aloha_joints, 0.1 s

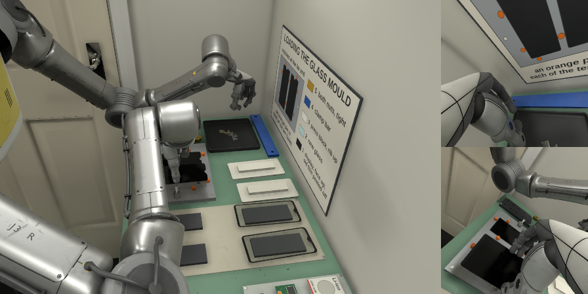R joints 53 34 -65 125 61 -66 5, 453 59 75, -1 -2 -100, 1 100 -2, 54, tips 13 15 134, 25 84 135, 7 87 136, -11 46 60. L joints 31 19 -9 99 -3 -101 47, 685 338 86, 0 -1 -100, -82 -57 0, 5, tips 17 -35 122, 19 -66 124, 7 -46 80, -11 -43 71. Torso joints 721. Base. Camera 458 -594 611, 14 80 -58, 99 -15 2
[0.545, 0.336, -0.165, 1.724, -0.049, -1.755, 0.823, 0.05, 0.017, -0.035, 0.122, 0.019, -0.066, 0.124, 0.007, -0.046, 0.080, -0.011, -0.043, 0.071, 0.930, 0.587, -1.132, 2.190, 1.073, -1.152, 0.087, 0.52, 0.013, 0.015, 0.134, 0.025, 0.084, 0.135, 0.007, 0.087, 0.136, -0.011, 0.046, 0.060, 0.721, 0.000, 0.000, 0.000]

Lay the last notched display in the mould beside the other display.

[0.545, 0.336, -0.165, 1.725, -0.049, -1.755, 0.823, 0.05, 0.017, -0.035, 0.122, 0.019, -0.066, 0.124, 0.007, -0.047, 0.080, -0.011, -0.043, 0.070, 0.942, 0.484, -1.169, 2.114, 1.012, -1.149, 0.115, 0.38, 0.013, 0.024, 0.133, 0.025, 0.082, 0.135, 0.007, 0.082, 0.135, -0.011, 0.045, 0.061, 0.721, 0.000, 0.000, 0.000]
